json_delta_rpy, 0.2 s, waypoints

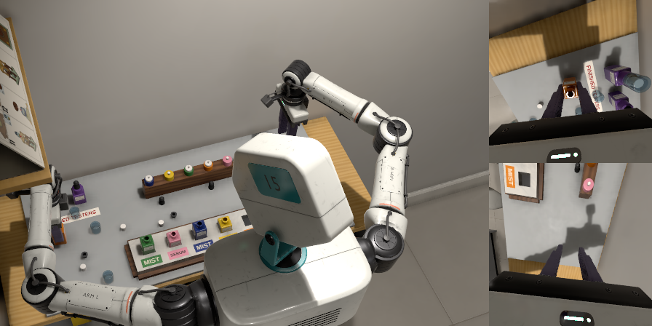R 569 -249 158, 0 0 -100, 100 0 0, 40. L 517 440 57, 0 0 -100, 99 -14 0, 32. Base. Camera -544 404 1728, 54 -26 -80, -35 -94 7

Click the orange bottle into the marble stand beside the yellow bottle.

{"right": {"position": {"x": -0.1, "y": 0.1, "z": 0.0}}, "left": {"position": {"x": 0.0, "y": -1.0, "z": 4.5}, "grip": 0.18}, "base": {"forward": 0.1, "left": 0.2, "turn_left": 0.0}}
